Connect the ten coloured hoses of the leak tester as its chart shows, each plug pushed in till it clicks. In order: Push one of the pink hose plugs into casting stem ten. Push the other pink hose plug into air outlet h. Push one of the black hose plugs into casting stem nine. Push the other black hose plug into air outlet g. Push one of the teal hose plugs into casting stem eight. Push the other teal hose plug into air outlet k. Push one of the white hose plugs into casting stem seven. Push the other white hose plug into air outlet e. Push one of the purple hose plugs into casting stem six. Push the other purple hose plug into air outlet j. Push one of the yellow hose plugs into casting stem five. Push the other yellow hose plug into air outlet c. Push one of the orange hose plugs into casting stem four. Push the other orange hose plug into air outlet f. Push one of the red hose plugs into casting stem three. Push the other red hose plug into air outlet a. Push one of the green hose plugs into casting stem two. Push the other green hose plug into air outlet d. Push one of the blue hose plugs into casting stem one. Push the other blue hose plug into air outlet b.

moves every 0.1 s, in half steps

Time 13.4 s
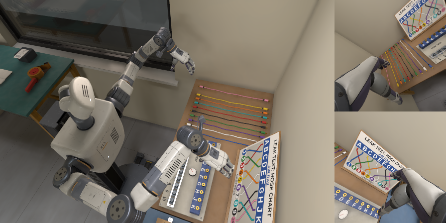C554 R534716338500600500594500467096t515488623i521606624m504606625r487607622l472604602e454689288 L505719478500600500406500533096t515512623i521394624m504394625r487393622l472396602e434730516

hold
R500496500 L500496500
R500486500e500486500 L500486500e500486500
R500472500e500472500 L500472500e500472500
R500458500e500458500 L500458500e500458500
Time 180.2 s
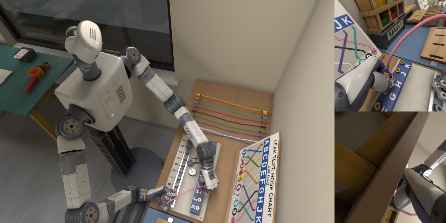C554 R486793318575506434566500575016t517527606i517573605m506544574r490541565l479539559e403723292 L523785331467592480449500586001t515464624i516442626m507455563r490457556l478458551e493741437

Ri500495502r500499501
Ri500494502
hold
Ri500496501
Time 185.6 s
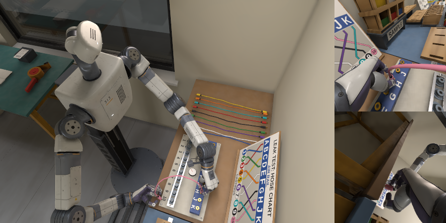C554 R470794325591499459541500591014t517526606i517567608m506544574r490540566l479539560e390721290 L523785331467592480449500586001t516464624i516442626m507455563r490457556l478458551e493741437

Ri500495500
Ri500495500
Rt500501500i500495500
Rt500502500i500495500
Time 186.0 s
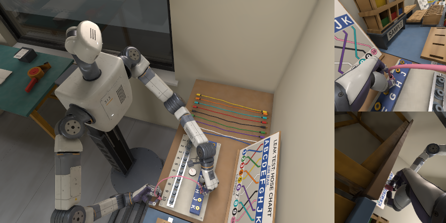C554 R470794325591499459541500591007t517531606i518561608m506544574r490540566l479539560e390721290 L523785331467592480449500586001t516464624i516442626m507455563r490457556l478458551e493741437

Rt500503500i501495500
Rt500504500i501494500
Rt501504498i501495497
Rt502515492i503486490m500500497r500500498l500500498
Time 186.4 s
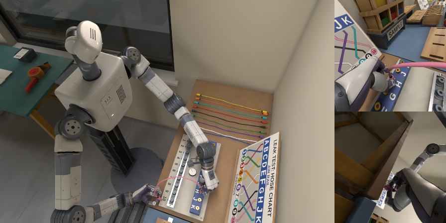C554 R470794325591499459541500591003t517532607i518557609m506544574r490540566l479539560e390721290 L523785331467592480449500586001t516464624i516442626m507455563r490457556l478458551e493741437

Rt503524484i505478481r500500497l501500497
Rt504528481i506475479m500500497
Rt504527482m500500497r500500497l501501497
Rm500500497r500500497
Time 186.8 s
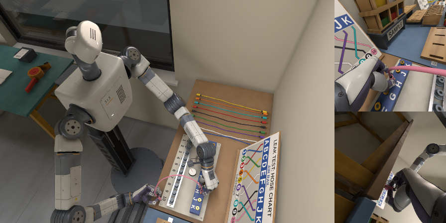C554 R470794325591499459541500591001t516535606i519557608m506544570r490540563l479539556e390721290 L523785331467592480449500586001t516464624i516442626m507455563r490457556l478458551e493741437

Ri506474479m500500497l500500498
Rm500500497r500500497l500500498
hold
R500496500m500500497r500501497l500501498
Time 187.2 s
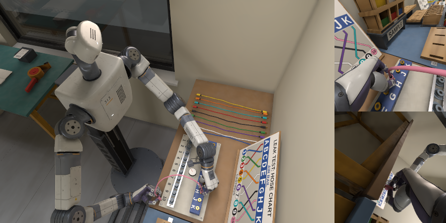C554 R469794325591499459541500591000t516535606i519557608m506544567r491540559l479540554e390721290 L523785331467592480449500586001t516464624i516442626m507455563r490457556l478458551e493741437

R502484501
R506468500
R517460499503508505500m500501498r499501499l500501498
R530460497508516512500
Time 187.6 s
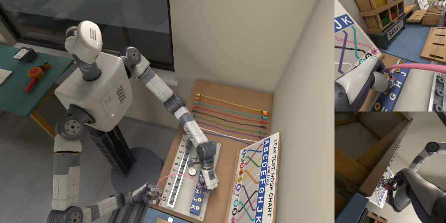C554 R471789325591500458542500591000t516535606i519558608m506544564r490541557l479541552e388718289 L523785331467592480449500586001t516464624i516442626m507455563r490457556l478458551e493741437

R540466498511522518500
R545474497513524519500t505526481r500501499
R547482498514524520500e518492497
R544490499513522519500
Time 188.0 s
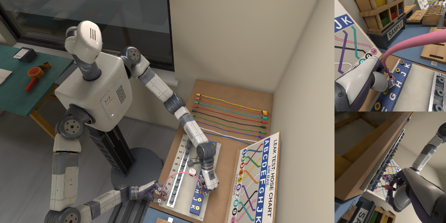C554 R479785324582515445556499583001t516535606i519558608m506545563r490542556l478541551e389715287 L523785331467592480449500586001t516464624i516442626m507455563r490457556l478458551e493741437

R540494498510520516500
R531500498508516515500
R520502499506510511500
R511506499503506505500
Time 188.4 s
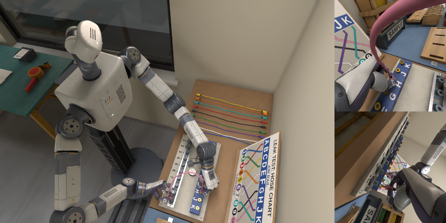C554 R485785323574526438565500576001t516535606i518558608m506545563r490542556l478541551e393715288 L523785331467592480449500586001t516464624i516442626m507455563r490457556l478458551e493741437

R504508501
R502504501
hold
hold
R497506500
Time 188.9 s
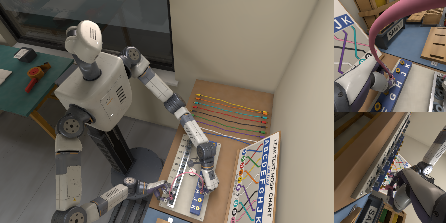C554 R486786323573527437566500575001t516535606i518558608m506545563r490542556l478541551e394716288 L523785331467592480449500586001t516464624i516442626m507455563r490457556l478458551e493741437

R497510500
R497510500
R500506500 Lt504472488
R500508500
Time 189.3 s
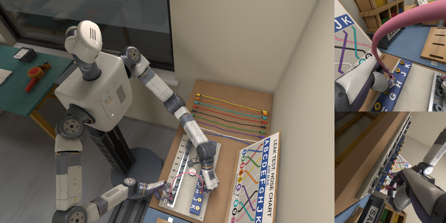C554 R485787323573527437566500575001t516535606i519558608m506545563r490542556l478541551e394717288 L523785331467592480449500586001t516464624i516442626m507455563r490457556l478458551e493741437

R500510500502500501500
R501508498513500506500
R502504494522500511500
R502502491529500515500
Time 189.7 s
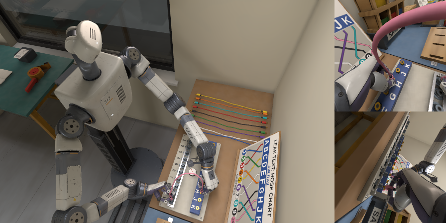C554 R485789322572534439566497575001t516536606i518558608m506545563r490542556l478541551e393716288 L523785331467592480449500586001t515464624i516442626m507455563r490457556l478458551e493741437

R502502491529500515500
R502502494520498510500
hold
R500504500502500501500
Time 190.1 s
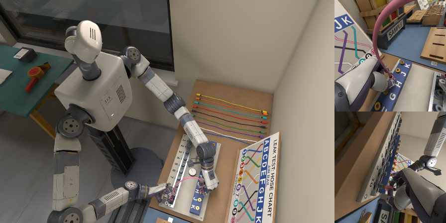C554 R486789321569547445565491575001t516536606i518558608m506545563r490542556l478541551e392713286 L523785331467592480449500586001t515464624i516442626m507455563r490457556l478458551e493741437

hold
hold
hold
R497510497
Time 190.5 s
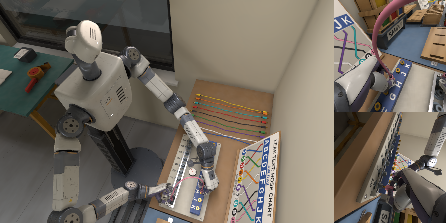C554 R486789321569547445566491575001t516536606i518558608m506545563r490542556l478541551e392713287 L523785331467592480449500586001t515464624i516442626m507455563r490457556l478458551e493741437

R495516493
R494522492
R494522492
R492526491
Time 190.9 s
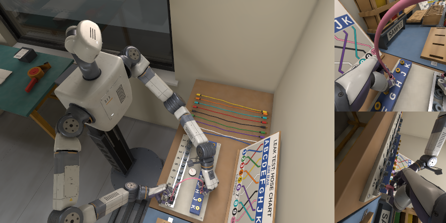C554 R486791321570546445566491575000t515537605i518559608m506545563r490542556l478541551e392714287 L523785331467592479449501586001t515464624i516441626m507455563r490457556l478458551e493741437

R494528489
R492530488
R492530488
R493530486t508523485i507471480r500501500
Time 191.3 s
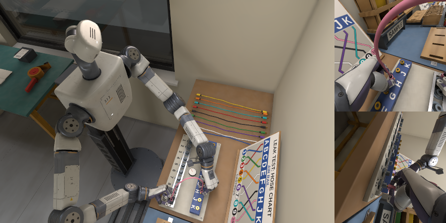C554 R486793320569547445566490575000t514539603i518560608m506545563r490542556l478541551e392714287 L523785331467592479449501586001t515464624i516441626m507455563r490457556l478458551e493741437

R495528485
R489522488
R487520491
R488520492
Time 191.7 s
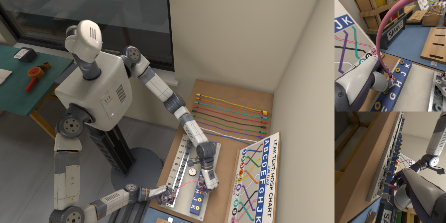C554 R486794320570546445566490575000t515540603i518561608m506545563r490543556l478541551e392715287 L523785331467592479449501586001t515464624i516441626m507455563r490457556l478458551e493741437

R490520496
R493516496
R495514496
R498506499
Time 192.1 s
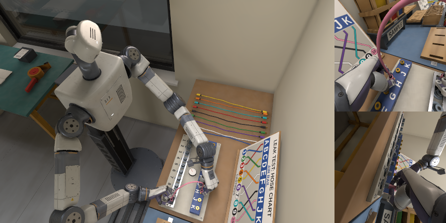C554 R486794320569546445566491575000t515540603i518561609m506545563r490543556l478541551e392715288 L523785331467592479449501586001t515464624i516441626m507455563r490457556l478458551e493741437

R497498503e505494497
R497496503
hold
hold
Ri507470478
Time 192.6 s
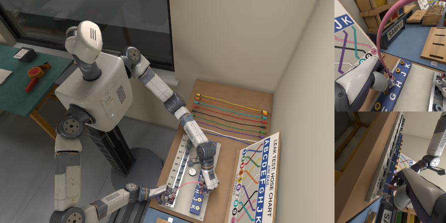C554 R486793320569547445566492575000t516539604i518560609m506545563r490543556l478541551e393714287 L523785331466592480449500586001t515464624i516442626m507455563r490457556l478458551e493741437

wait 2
R499498502
R500496500502502501500
hold
R498494499
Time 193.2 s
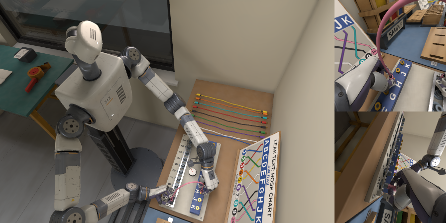C554 R486793320568548444566492574000t516539604i518560609m506545563r490543556l478541551e393714287 L523785331466592480449500586001t515464624i516442626m507455563r490457556l478458551e493741437

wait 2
Ri507472479 Lt504476490i505525488
Rt504518489i506475483m500500502r500499501l500500501 Lt502490497i502511496
Rt502505497i502490493m500499506r500499502l501499503 Lt500501500i500499500
Rt501492502i500504498m500497508r500497506l501498507 Lt500503500i500497500
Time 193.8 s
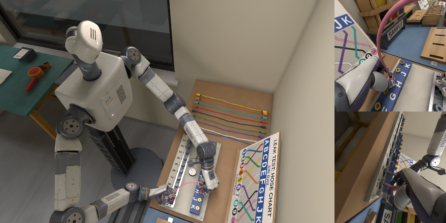C554 R486793320568547444566492574000t517538605i518560609m506544565r490542557l478541552e393714287 L523785331466592480449500586002t516465624i516440626m507455563r490457556l478458551e493741437

Rt500488503i499508499m500499509r500498508l500498505 Lt500505500i499496500
R498496499t500487504i499508499l500499503 Lt500508500i499493499m500502503r500501504l500501503
Rt500493501i499506500m500501504r500500505l500500502 Lt500506500m500501503
Rt500499499i500501500r500500503 Lt500503500i500497500m500501507r500502507l501502506
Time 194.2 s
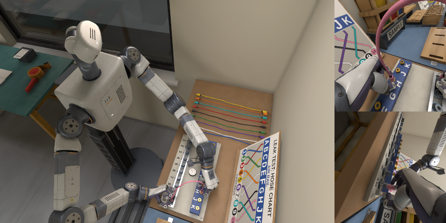C554 R485792320568547444567491574016t517525608i517568607m507543573r490540565l479539557e393714287 L523785331467592480449500586012t515472624i515434625m507456565r490458559l478459553e493741437

Ri500499500m499501502r500500503l500500502 L503500500
R495498506 L515492508i500502500r500499503l500500503
R482496514 L532480518m499500502r500500502l500500502
R471490527m500500501r499501500 L553458531500504500500m499500502r500500502l500500502
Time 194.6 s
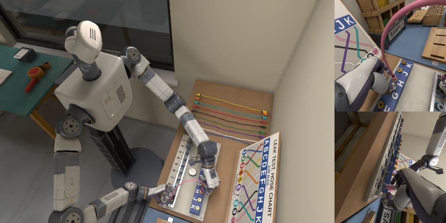C554 R484792321568547444567491574015t517526606i517568608m506544575r490540568l478539559e392714287 L526784333466592480449500586012t515473624i515434626m507457571r490458564l478460558e495740438

R463486536500498503500m501500500r500500499 L566438540500508500500m500500502
R471478551505496510500r500500498 L575430560501510498500m500500502r500501501
R483474562510494516500m500500499 L572438585501510498500m500500502r500501501
R503468572514494523500 L562458611
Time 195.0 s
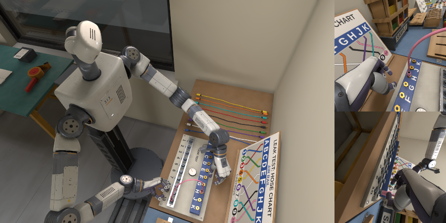C554 R478788330567553447565493575014t517527606i517568608m506544575r490540566l478539559e390712286 L539772344466593482454500589012t515473624i515434626m506457573r490460566l479460559e502735444

R513468573516492527500 L551480627500504500500
R520468574519492530500 L544494637e514506608
R520470574519490530500 L543496636500502500500
R517474563516492527500e585456500 L534496615500502500500
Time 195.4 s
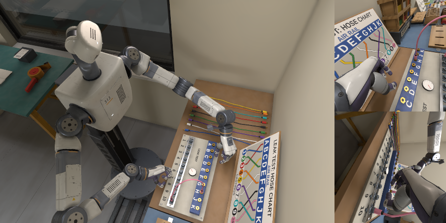C554 R481783345557570458562496578014t517527606i517567608m506544574r490540566l478539559e400708285 L548768370467593483455501589012t515473624i515434626m506457573r490460566l479460559e505735464

R513480554514492520500e615426505 L523498592500502500500
R511484542511494518500e643392519 L516496576500502500500
R511486539510496516500e664366543 L515500577501502498500
R514486542513494519500 L511498600498504493500
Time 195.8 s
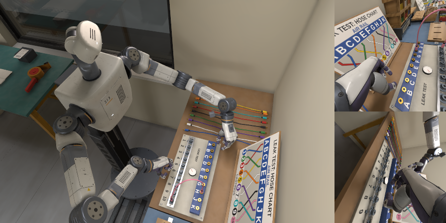C554 R483780355550580466559497581014t517527606i517567607m506544574r490540566l478539559e425690289 L552768386467593483456501590012t515473624i515434626m506457573r490460566l479460559e505735477

R512490537512494516500e604406557 L503500617498508490500
L497498588498506493500
L497498537
hold
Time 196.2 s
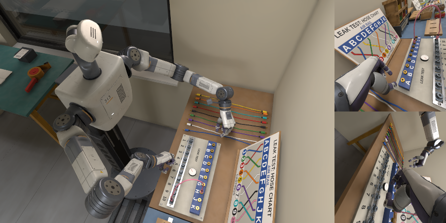C554 R484778361545585472557497582014t517527606i517567607m506544574r490540566l478539559e438678296 L552768404471594483460504591012t515473624i515434626m506457573r490460566l479460559e501735490

hold
hold
hold
L499500504
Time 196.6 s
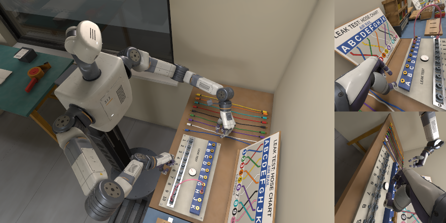C554 R484779360545585472557497582014t517527606i517567608m506544574r490540566l478539559e438678296 L553768402471594483460504591012t515473624i515434626m506457573r490460566l479460559e501735490

R499498504 L499500504
R500500503
hold
hold
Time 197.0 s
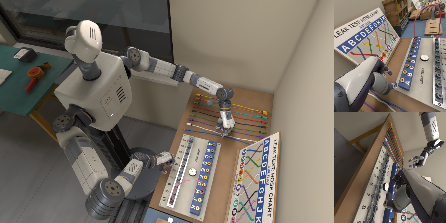C554 R484779360545585472557497582014t517527606i517567608m506544574r490540566l478539559e439678296 L552768403471594483460504591012t515473624i515434626m506457573r490460566l479460559e501735490

hold
hold
R499500502
R500498506503498500500 L500500500
